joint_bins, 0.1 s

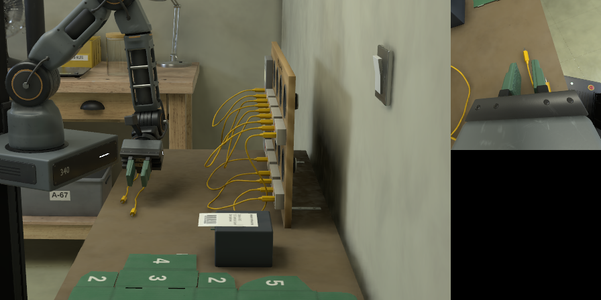R joints -23 37 137 -83 60 -8, 380 -38 69, 29 -81 -51, -94 -34 1, 23. Torso joints 504. Base. Camera 1282 -1488 568, -41 88 -25, 91 42 1

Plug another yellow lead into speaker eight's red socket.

129 128 128 127 128 129 63 128 128 128 128
